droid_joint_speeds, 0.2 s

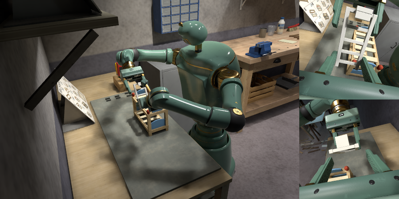R joints 111 24 -79 91 -76 59 -42, 532 83 294, 1 85 -53, 100 -1 0, 80. L joints 95 55 -65 98 -72 81 -75, 531 148 249, -1 -86 -52, -100 1 0, 57. Torso joints 213. Base. Camera 852 991 763, -33 -81 -48, -91 41 -7

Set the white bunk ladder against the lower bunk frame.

[-0.04, -0.08, 0.01, 0.02, -0.04, -0.15, 0.10, 0.27, 0.00, 0.00, 0.00, 0.00, 0.00, 0.00, 0.00, 0.57, 0.000, 0.000, 0.000, 0.00]
